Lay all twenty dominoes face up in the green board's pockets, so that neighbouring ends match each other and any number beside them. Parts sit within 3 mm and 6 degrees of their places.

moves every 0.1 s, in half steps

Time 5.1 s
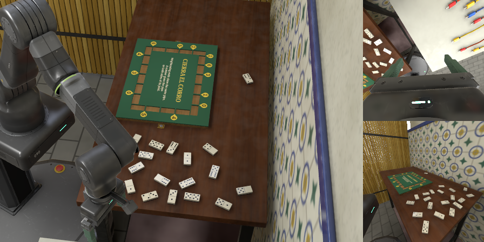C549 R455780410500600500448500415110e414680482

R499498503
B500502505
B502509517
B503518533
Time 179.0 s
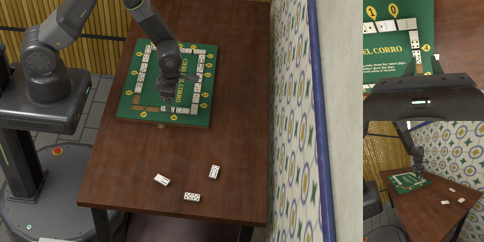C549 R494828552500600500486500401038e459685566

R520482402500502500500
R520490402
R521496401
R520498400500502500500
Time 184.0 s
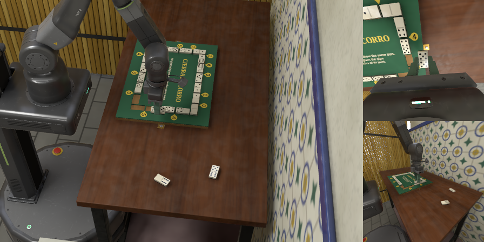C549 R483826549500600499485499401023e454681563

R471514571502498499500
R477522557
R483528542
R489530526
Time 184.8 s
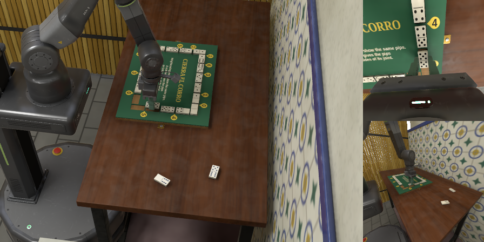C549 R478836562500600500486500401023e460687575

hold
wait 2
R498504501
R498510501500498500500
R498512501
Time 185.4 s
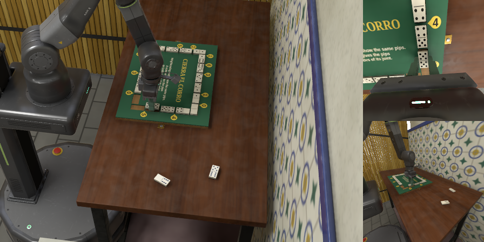C549 R478838562500600500487500401023e461688575

R499510498
R499508498
R497508499
hold
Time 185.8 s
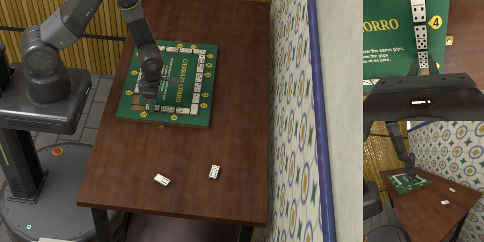C549 R478840562500600500487500401023e463690575

hold
hold
R500498500500500500515
hold
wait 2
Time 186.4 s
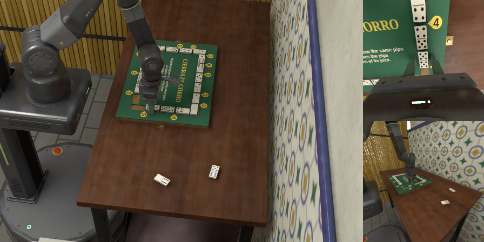C549 R478839562500600500487500401038e463690575

R497492499
R497478499
R503462492500496500500
R514448479500488500500
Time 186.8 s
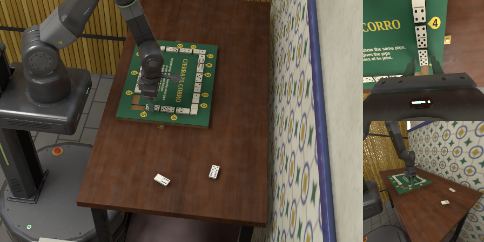C549 R479835561500600500488500401038e460687574

R532450457500478500500
R549462432500468500500
R561476417500458500500
R565486413500454500500
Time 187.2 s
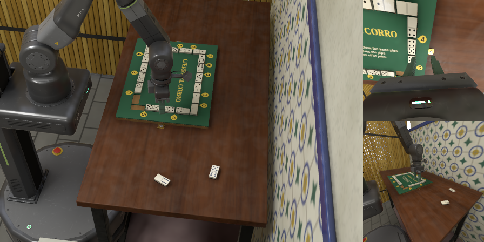C549 R489826548500600500512500401038e456683563

R565494413500452500500
R565498413499452498500
R565498413499452498500
R565498413497452499500
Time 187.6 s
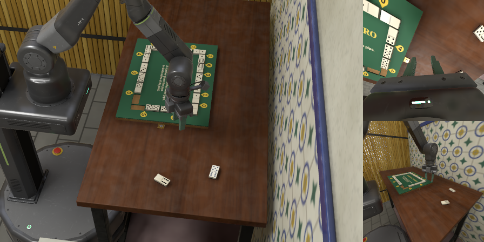C549 R504826529500600501546501411038e461688551

R566500414497452499500
R566500414500452500500
R563502416500452500500
R560508420499452498500
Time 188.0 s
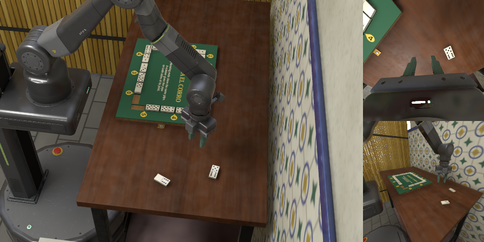C549 R518826509499600500575501434038e468696540

R555516427499452498500
R549528437499454498500
R536538452499462498500
R523546470499474498500
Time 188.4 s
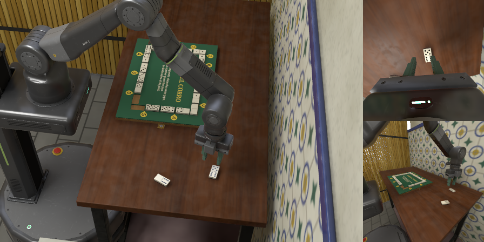C549 R529832495500600500593500462038e475707531

R512544485499486498500
R504538494500494500500
R500528500
R498518501
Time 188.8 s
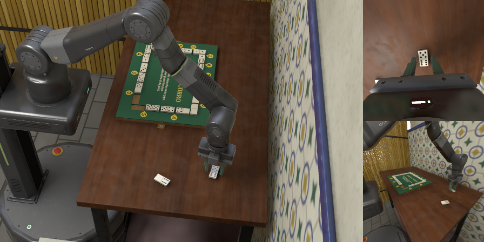C549 R531841493499600501595501469038e479715529

R498508501
R498502501
hold
hold
R499498503499500498477
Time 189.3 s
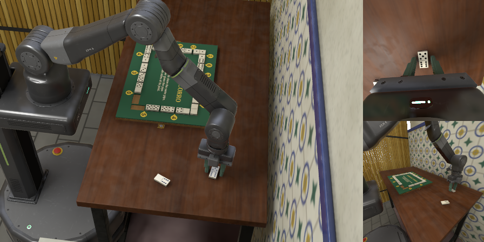C549 R531842493500600500595500469038e479716529

hold
R498498501
hold
hold
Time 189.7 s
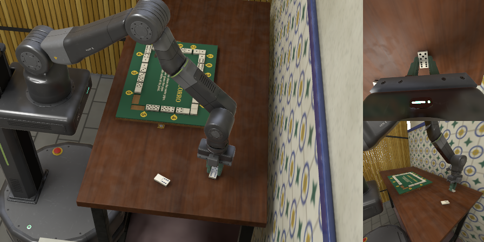C549 R531842493500600500595500469023e479715529

hold
R498492501
R498478501
R494458505500504500500
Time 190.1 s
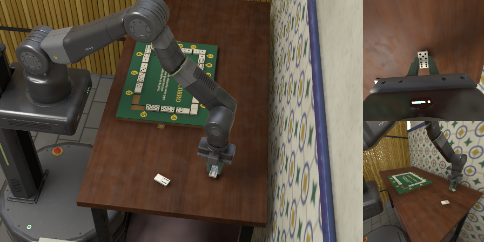C549 R531839493500600500595500468023e478714529

R486440516500510500500
R470438533498518501500
R449448553499530503500
R434464570501538502500
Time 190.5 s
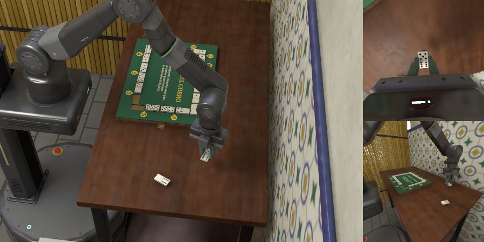C549 R522828502500600500588500452023e471702534

R428478575500540500500
R427488578500542500500
R426494579500542500500
R425498577501542502500
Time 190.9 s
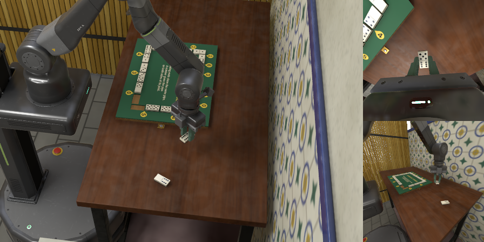C549 R507825519500600499568499427023e463690544

R427498576503542501500
R427498576502542499500
R426498579500542500500
R426498579500544500500
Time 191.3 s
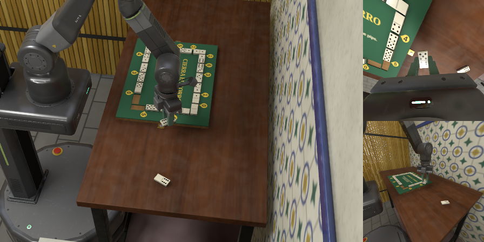C549 R491825536500600499541499409023e457684554

R427500576501544502500
R427500573501542502500
R431502571502542499500
R435506567502542499500
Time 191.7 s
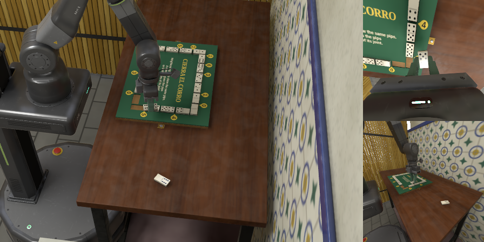C549 R475826552500600500510500400023e451679565

R442512561500540500500
R451518550501532502500
R461526538503524501500
R473530525502516499500
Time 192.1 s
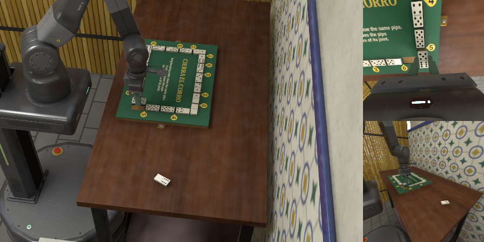C549 R466831562500600500487500401023e452681575

R485530514500506500500
R495524507
R498516501
R497508499
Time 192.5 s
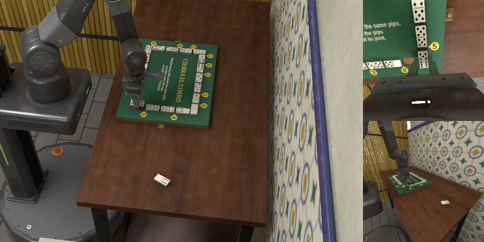C549 R465836564500600500486500401023e457686579

hold
hold
hold
R500504500
R502510499
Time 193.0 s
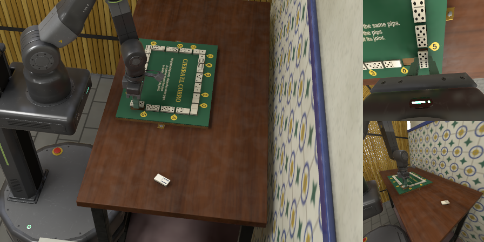C549 R465837564500600500486500401023e458686579

R500512500
R500512500
R497510499
R499508498
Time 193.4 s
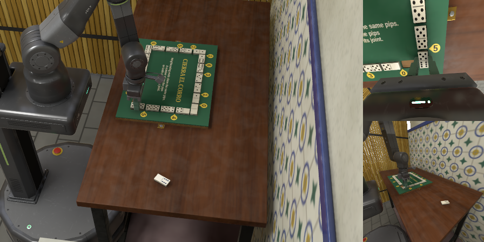C549 R465839564500600500486500401023e461689580

hold
hold
hold
R498500501500500500515
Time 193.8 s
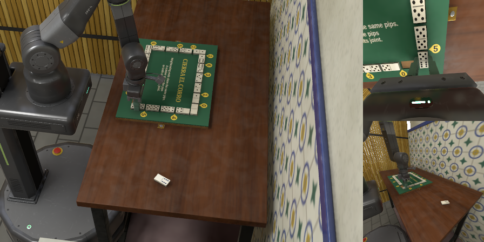C549 R465839564500600500486500401023e462690580

hold
hold
hold
R497496499
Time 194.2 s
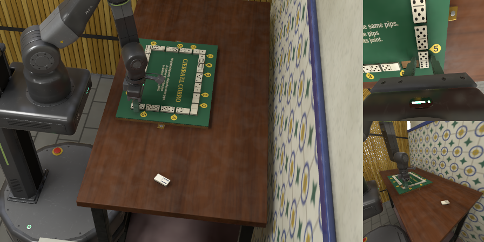C549 R465840564500600500486500401038e462690580

R497484499
R498470496
R504454482500504500500
R509446461500506500500
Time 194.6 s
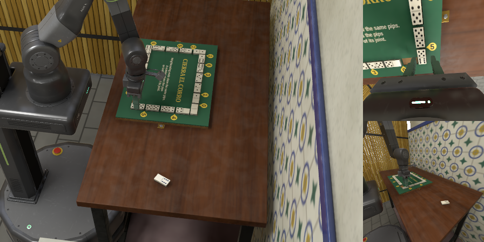C549 R466832561500600500485500401038e456684577

R519454436500510500500
R524470416500512500500
R528482405500514500500
R528490400500516500500
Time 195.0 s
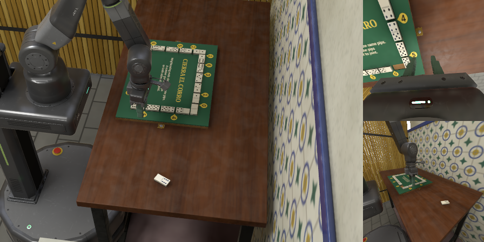C549 R471826543500600501475501403038e450679561

R528496400499516498500
R529500402497514499500
R529500402498514501500
R529500402498516501500
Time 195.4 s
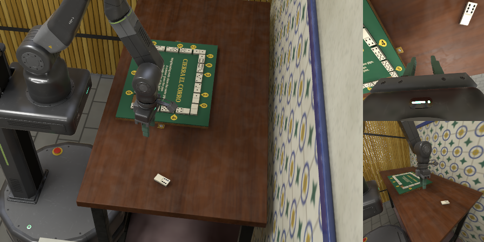C549 R477825521500600501464500407038e451681546

R529500402498516501500
R527500403499516498500
R526506406499516498500
R525512409498516501500
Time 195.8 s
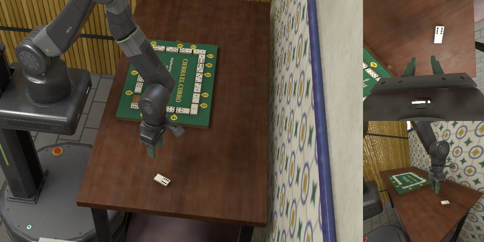C549 R484827500500600501453500412038e453685533

R525522417498514501500
R521534431499514498500
R514542452499510498500
R508546471497506499500
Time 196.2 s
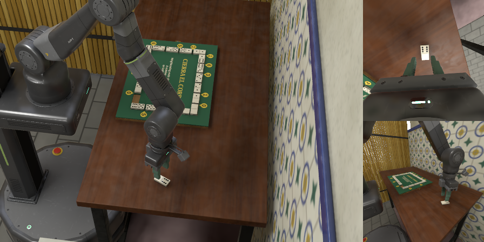C549 R488835486500600500445500416038e458694522

R503542487498504501500
R501534497500502500500
R499524503
R497514504
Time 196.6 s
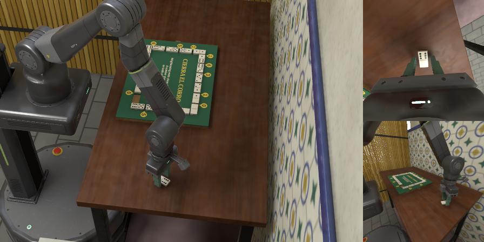C549 R488842485500600500444500417038e463700518

R499506503
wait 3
R498498501500500500477
hold
hold
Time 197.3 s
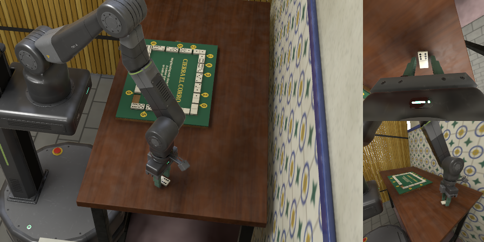C549 R488843485500600500444500417038e463701518

hold
hold
hold
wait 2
R499490503499500498490
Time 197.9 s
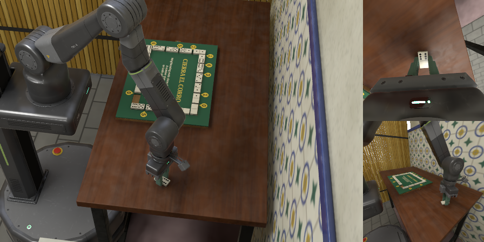C549 R488842485500600500444500417023e463701518

R499476503
R496458509500502500500
R492444520501508502500
R486440543500516500500
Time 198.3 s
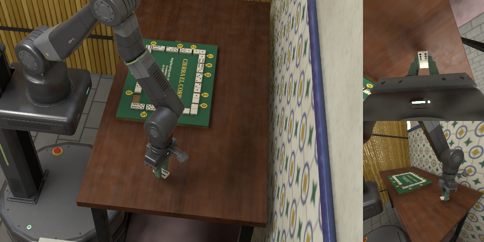C549 R487833488500600500441500419023e459695522

R479450569500524500500
R475464587500530500500
R473478592500532500500
R471488596500534500500
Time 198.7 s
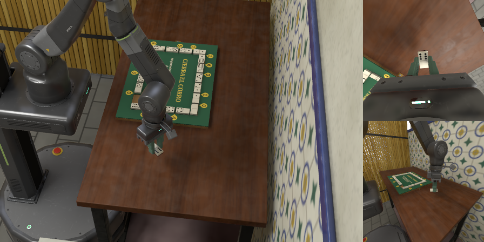C549 R482826507500600500424500435023e453685534

R471496596500534500500
R472498595502534499500
R472498595503534501500
R471498596501534502500
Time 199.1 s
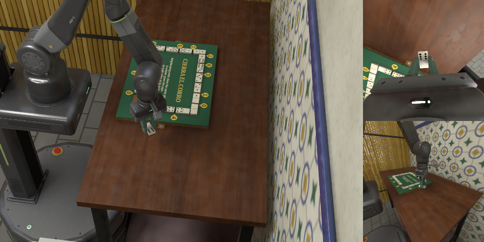C549 R476826528500600500410500457023e452681547

R471500596500534500500
R471498596502534499500
R470498594502536499500
R471500593502536499500
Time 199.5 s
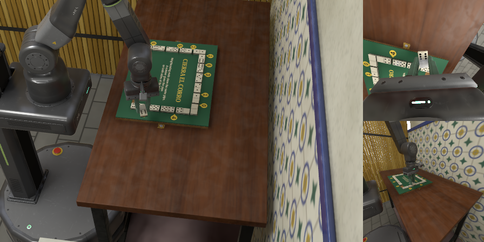C549 R470826549500600500402500482023e450678562

R472502595502534499500
R474506590500532500500
R476512580500532500500
R480520566503528501500
